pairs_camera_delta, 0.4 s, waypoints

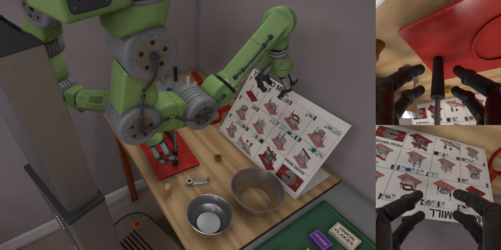R 289 -120 894, 22 57 79, -73 -44 52, 44, tips 18 -30 147, 18 30 147, -18 30 147, -18 -30 147. L -62 101 979, 49 65 57, -2 -65 76, 41, tips 18 29 146, 18 -28 146, -18 -29 146, -18 29 146. Base. Camera 794, 0 -76 -65

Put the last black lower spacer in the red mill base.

R: position x=+1 y=+0 z=+0 rotation rx=-0.8 ry=-0.2 rz=+0.3 grip=+1 thumb thumb_x=+0 thumb_y=+0 thumb_z=+0 index index_x=+0 index_y=+0 index_z=+0 middle middle_x=+0 middle_y=+0 middle_z=+0 ring ring_x=+0 ring_y=+0 ring_z=+0 | L: position x=+1 y=-12 z=-11 rotation rx=+0.0 ry=+0.3 rz=-0.4 grip=+3 thumb thumb_x=+0 thumb_y=+1 thumb_z=+0 index index_x=+0 index_y=-2 index_z=+1 middle middle_x=+0 middle_y=-2 middle_z=+0 ring ring_x=+0 ring_y=+1 ring_z=+1
